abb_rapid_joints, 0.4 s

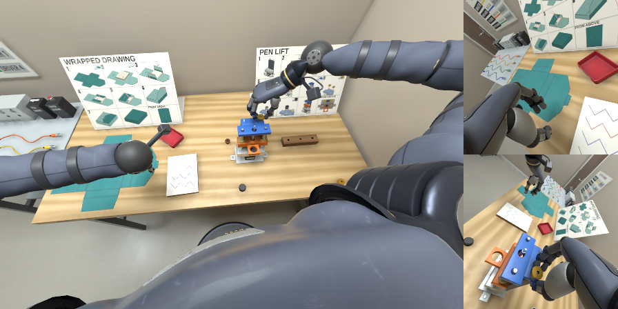R joints 111 75 -123 115 -64 45 136, 444 -260 211, 1 3 -100, 36 93 3, 18, tips 16 28 124, 24 61 126, 5 61 125, -10 43 56, -22 41 51. L joints 82 38 -107 127 43 -101 130, 440 160 132, 0 0 -100, -80 -60 0, 30, tips 15 -24 124, 24 -70 125, 6 -69 125, -10 -40 67, -21 -39 60. Torso joints 749. Base. Head -21 61. Camera 111 -24 642, 46 -18 -87, -36 -93 0
T_ROB_R: MoveAbsJ [110.9,75.0,-122.6,114.8,-64.0,45.0,135.8], vmax, fine, tool0;
T_ROB_R: g_MoveTo 18.5;
T_ROB_R: Set_thumb [15.7,27.8,124.1];
T_ROB_R: Set_index [24.4,61.4,125.9];
T_ROB_R: Set_middle [5.5,61.1,124.9];
T_ROB_R: Set_ring [-10.0,42.9,56.0];
T_ROB_R: Set_little [-21.8,41.3,51.2];
T_ROB_L: MoveAbsJ [81.8,37.5,-106.8,126.5,42.9,-100.5,129.8], vmax, fine, tool0;
T_ROB_L: g_MoveTo 30.4;
T_ROB_L: Set_thumb [14.7,-24.0,124.3];
T_ROB_L: Set_index [23.5,-69.6,125.3];
T_ROB_L: Set_middle [6.1,-69.3,125.4];
T_ROB_L: Set_ring [-9.7,-40.1,66.6];
T_ROB_L: Set_little [-21.5,-39.2,59.8];
Set_torso [748.6];
Set_base [0.0,0.0,0.0];
Set_head [-21.3,60.6];

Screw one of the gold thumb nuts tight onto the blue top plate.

T_ROB_R: MoveAbsJ [110.5,70.4,-122.9,108.4,-52.1,52.6,115.6], vmax, fine, tool0;
T_ROB_R: g_MoveTo 29.2;
T_ROB_R: Set_thumb [15.6,23.7,124.2];
T_ROB_R: Set_index [24.5,69.3,124.9];
T_ROB_R: Set_middle [5.5,67.7,124.9];
T_ROB_R: Set_ring [-10.0,42.8,59.0];
T_ROB_R: Set_little [-21.8,40.3,53.2];
T_ROB_L: MoveAbsJ [82.0,37.6,-106.7,126.5,43.1,-100.5,129.6], vmax, fine, tool0;
T_ROB_L: g_MoveTo 30.5;
T_ROB_L: Set_thumb [15.4,-23.5,124.3];
T_ROB_L: Set_index [23.6,-69.6,125.3];
T_ROB_L: Set_middle [5.4,-69.4,125.2];
T_ROB_L: Set_ring [-10.0,-40.2,66.9];
T_ROB_L: Set_little [-21.3,-39.2,59.9];
Set_torso [747.1];
Set_head [-21.2,60.6];
